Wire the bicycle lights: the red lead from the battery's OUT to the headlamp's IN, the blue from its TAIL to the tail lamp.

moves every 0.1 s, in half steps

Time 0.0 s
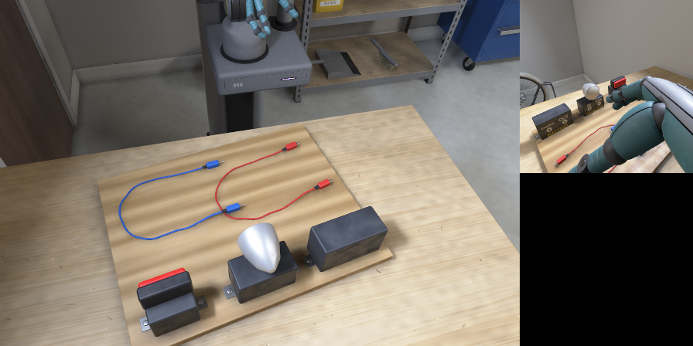C549 R509603433559564451441493420081t513490603i518589604m503590605e482581555

R500500498
B504497500
B513489502
B526478503
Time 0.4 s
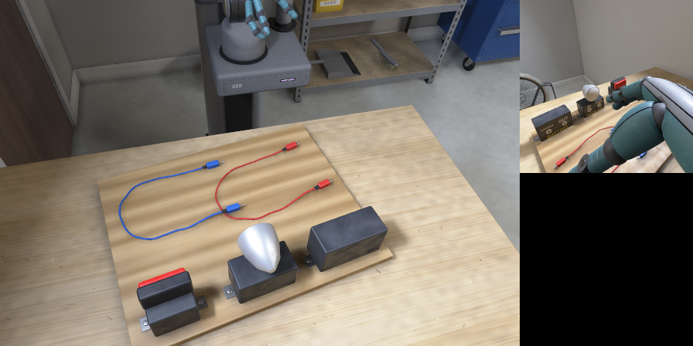C549 R508602430559564451441493419081t513490603i518589604m503590605e481581553

B537469505
B543464505
B544464506
B539468505
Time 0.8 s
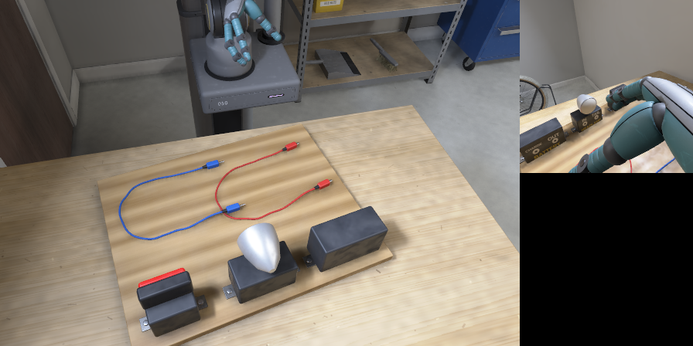C549 R499603410560564452442493419081t513490603i518589604m503590605e471581534

B530476504
B516487502
hold
hold
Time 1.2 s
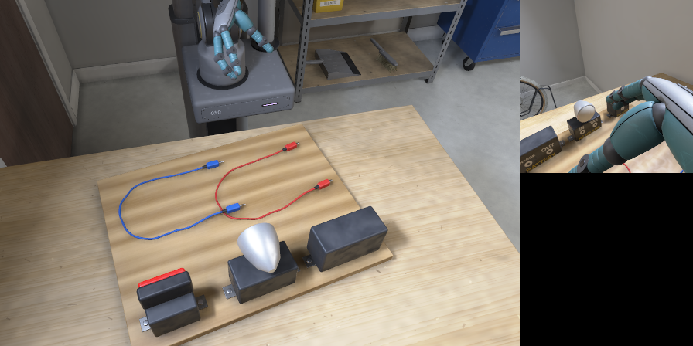C549 R497603403560564453443493418081t513490603i518589604m503590605e467581524

hold
hold
hold
Rm500499500
Ri498500500m500484499
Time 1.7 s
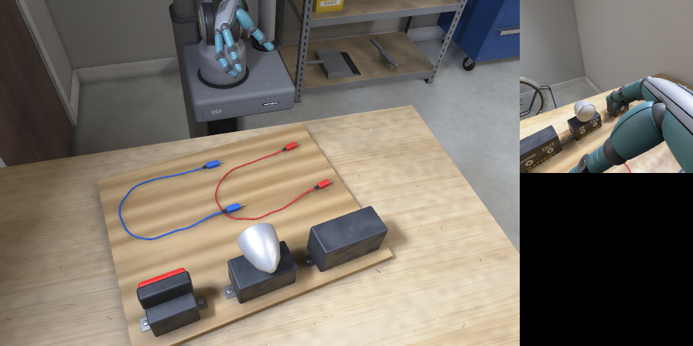C549 R497603403560564452443493418081t513490603i518589604m503589605e467581525

Ri496500500m500463488
Ri496500500m501452468
Ri497500500m502463463
Rm502482472
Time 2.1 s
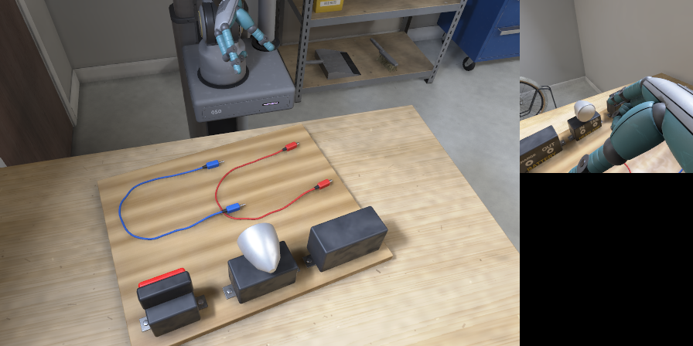C549 R497603403560564452443493418063t513490603i514589604m504541579e467581525

Rm501495487
Rm500498494
Rm500500495
R503502495500498502500t500501500
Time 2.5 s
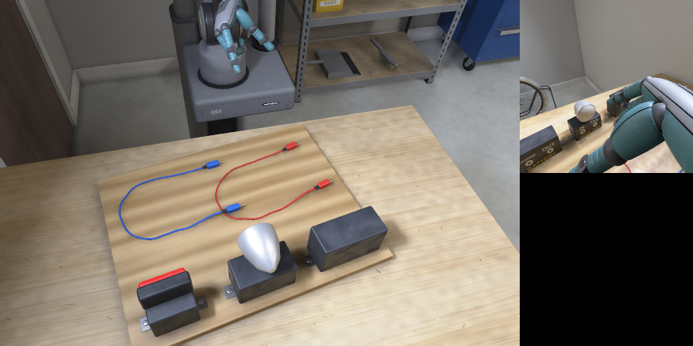C549 R497603403560564452443493418060t513489603i513589604m505536564e467581525

R513506494501494504500
R524512486503486508500t500505501i500495501
R535518478506480509500t500503501i499500500
R545530468508470513500t500503501i500496501
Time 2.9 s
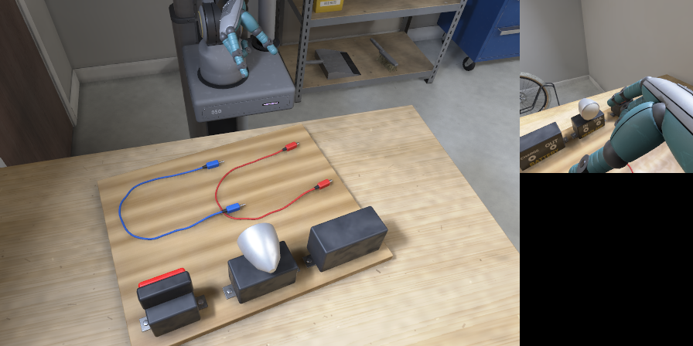C549 R500604402561567456448492415056t513493604i513586605m505537562e466580522

R555540458509464517500t500502501
R562550450509458519500t500503500i500496501
R563560444510456521500t500512502i500488502m500500499
R563570442510454521500t500502500i500497500m500500501
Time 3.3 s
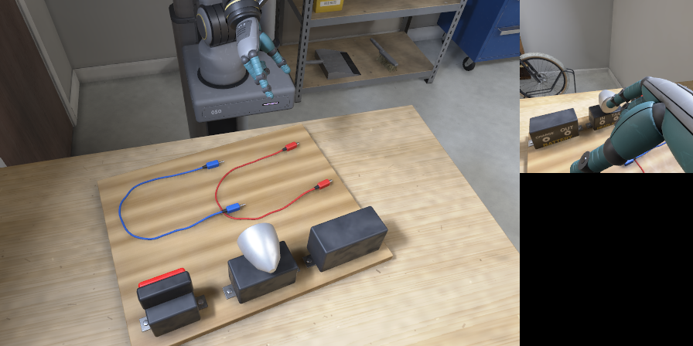C549 R509611396561574473467493406049t513497605i513582606m505537562e464576509

R559580443510454521500t500503500i500496500m500500501
R558590447509452519500t500505499i500495499m500500501
R557598453507452519500t500508499i500491499
R557604464505452517500t500509499i500490499
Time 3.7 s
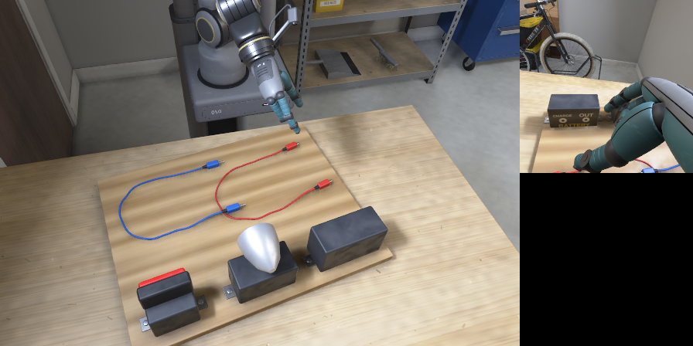C549 R518625389558581493492497400038t513504605i513573605m505537563e470574492

R552606473500452514500t500509500i500496500
R548608483500450512500t500510500i500494500
R539608491498450511500t500509500i500495500
R532602496498452511500t500507500
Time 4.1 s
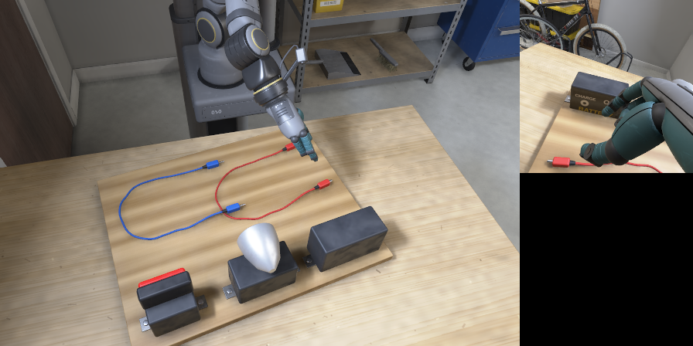C549 R526642386551586508518499402024t513515605i513566605m505537563e484577480

R524594500498456511500t500502500i500495500
R518578501499462508500t500503500
R513564502499468508500t500503500i500496500
R507548503499476506500t500502500i500499500
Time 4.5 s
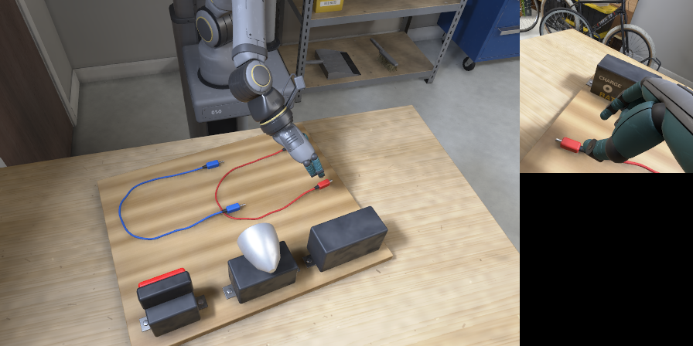C549 R529655386543588518539500408017t513519605i513561605m505537563e490581471

R504532501499484504500t501510498i501490498m500500498
R500520502500490502500t500501500i500498500m500500499
R500510500t500507498i500495499
Rt499496501i499503501m500500501
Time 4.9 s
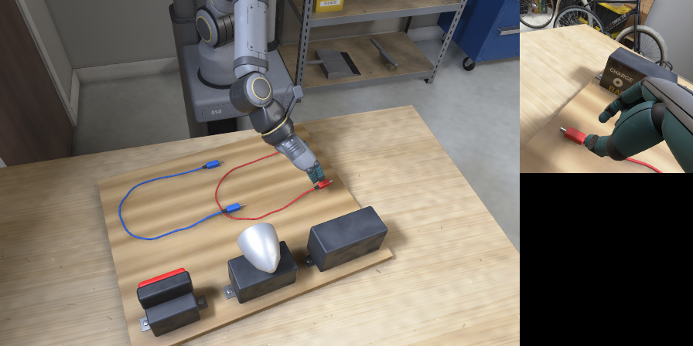C549 R530660387540589521546500411010t514524604i513556605m505537562e492583468

hold
Rt499496501
hold
Ri500499500
R504504501i500499500
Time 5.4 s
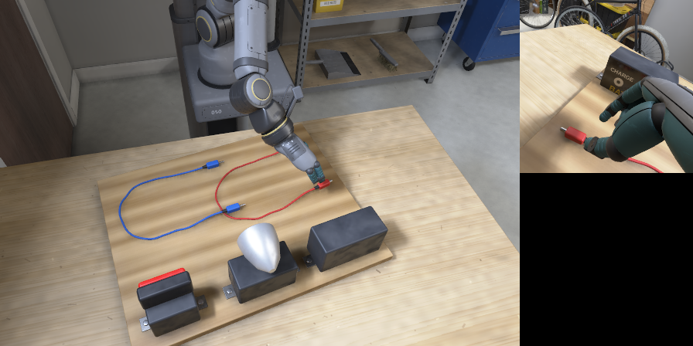C549 R530660387540589521546500411014t513521605i513558605m505537562e492583468

R513510502500498500500
R521524506500496500500
R526540508498494500500
R524548508498494500500
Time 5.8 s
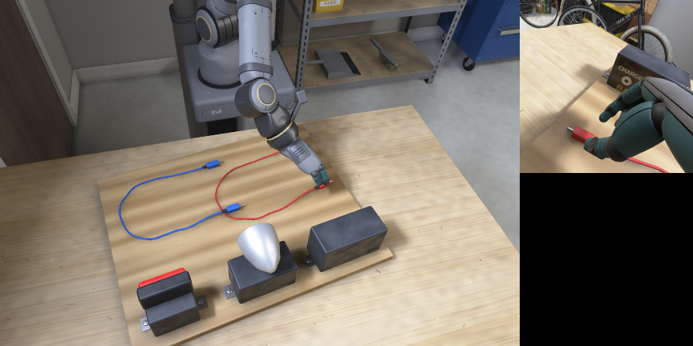C549 R533664388539589522548500412014t513521605i513558605m505537562e493584467

R517548505
R509540505
R504528501
R500518500
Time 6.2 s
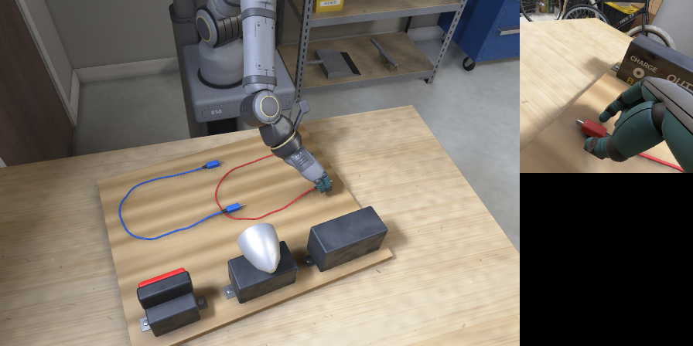C549 R535670388539590522549500413014t513521605i513558605m505537562e495586465

hold
R500504500
hold
Rt500501500
Rt500505500i500495500
hold
